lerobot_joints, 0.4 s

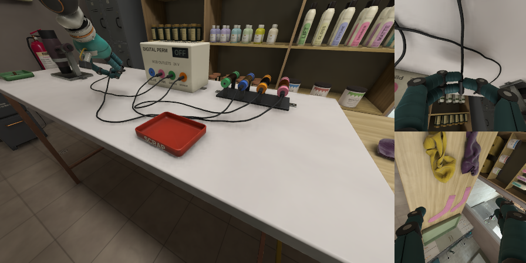R joints 1 125 22 132 -104 58 -139, 452 -339 280, 70 -15 -70, 67 49 56, 126, tips 0 -75 146, 12 74 147, -12 74 147. L joints 76 117 -100 114 54 -43 -8, 351 646 65, 36 44 -82, -69 72 9, 2, tips 0 12 130, 12 -6 130, -12 -8 131. Torso joints 475. Base. Head 43 35. Camera 172 60 194, 60 56 -58, 68 -73 0
{"right_j1.pos": 1.0, "right_j2.pos": 125.0, "right_j3.pos": 21.7, "right_j4.pos": 132.0, "right_j5.pos": -104.4, "right_j6.pos": 57.7, "right_j7.pos": -138.6, "right_grip.pos": 100, "right_thumb_x.pos": 0.0, "right_thumb_y.pos": -74.9, "right_thumb_z.pos": 145.6, "right_index_x.pos": 11.5, "right_index_y.pos": 73.6, "right_index_z.pos": 146.7, "right_middle_x.pos": -11.5, "right_middle_y.pos": 73.6, "right_middle_z.pos": 146.7, "left_j1.pos": 75.6, "left_j2.pos": 117.1, "left_j3.pos": -100.3, "left_j4.pos": 113.5, "left_j5.pos": 53.9, "left_j6.pos": -43.3, "left_j7.pos": -8.5, "left_grip.pos": 2, "left_thumb_x.pos": 0.0, "left_thumb_y.pos": 12.4, "left_thumb_z.pos": 129.6, "left_index_x.pos": 11.5, "left_index_y.pos": -6.2, "left_index_z.pos": 130.2, "left_middle_x.pos": -11.5, "left_middle_y.pos": -8.1, "left_middle_z.pos": 131.0, "t1.pos": 475.1, "forward.pos": 0.0, "left.pos": 0.0, "turn_left.pos": 0.0, "pan.pos": 43.0, "tilt.pos": 35.4}

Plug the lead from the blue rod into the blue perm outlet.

{"right_j1.pos": 1.0, "right_j2.pos": 125.0, "right_j3.pos": 21.8, "right_j4.pos": 132.0, "right_j5.pos": -104.4, "right_j6.pos": 57.7, "right_j7.pos": -138.6, "right_grip.pos": 100, "right_thumb_x.pos": 0.0, "right_thumb_y.pos": -74.9, "right_thumb_z.pos": 145.6, "right_index_x.pos": 11.5, "right_index_y.pos": 73.6, "right_index_z.pos": 146.8, "right_middle_x.pos": -11.5, "right_middle_y.pos": 73.6, "right_middle_z.pos": 146.8, "left_j1.pos": 78.7, "left_j2.pos": 108.0, "left_j3.pos": -94.3, "left_j4.pos": 100.2, "left_j5.pos": 86.5, "left_j6.pos": -51.3, "left_j7.pos": -55.1, "left_grip.pos": 0, "left_thumb_x.pos": 0.0, "left_thumb_y.pos": -2.9, "left_thumb_z.pos": 118.9, "left_index_x.pos": 11.5, "left_index_y.pos": 5.4, "left_index_z.pos": 122.9, "left_middle_x.pos": -11.5, "left_middle_y.pos": 5.7, "left_middle_z.pos": 122.4, "t1.pos": 475.1, "forward.pos": 0.1, "left.pos": 0.0, "turn_left.pos": 0.0, "pan.pos": 43.0, "tilt.pos": 35.4}
